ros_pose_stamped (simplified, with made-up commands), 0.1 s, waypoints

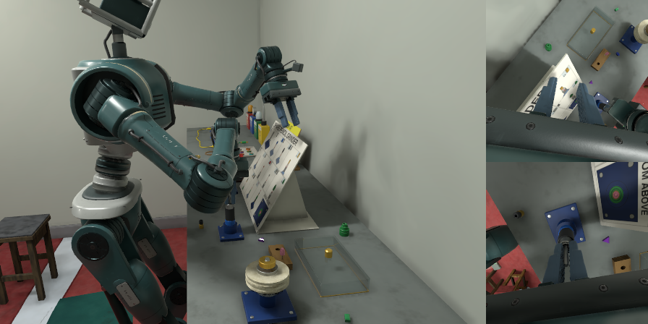R 315 -91 912, 0 0 -100, 100 0 0, 9. L 501 -39 1122, 23 -42 -88, -87 -49 0, 30. Base. Camera 295 -1113 1320, 6 96 -28, 100 -7 -3
right_pose: {position: {x: 0.3151, y: -0.0911, z: 0.9120}, orientation: {x: -0.707, y: -0.707, z: 0.001, w: 0.000}}
right_gripper: {position: 0.0086}
left_pose: {position: {x: 0.5013, y: -0.0394, z: 1.1225}, orientation: {x: 0.837, y: -0.489, z: 0.213, w: 0.124}}
left_gripper: {position: 0.0304}
base: {forward: 0.0000, left: 0.0000, turn_left: 0.000}

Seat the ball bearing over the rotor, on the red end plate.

right_pose: {position: {x: 0.3153, y: -0.0911, z: 0.9110}, orientation: {x: -0.707, y: -0.707, z: 0.004, w: 0.002}}
right_gripper: {position: 0.0093}
left_pose: {position: {x: 0.5034, y: -0.0385, z: 1.1216}, orientation: {x: 0.835, y: -0.491, z: 0.213, w: 0.124}}
base: {forward: 0.0000, left: 0.0001, turn_left: 0.000}
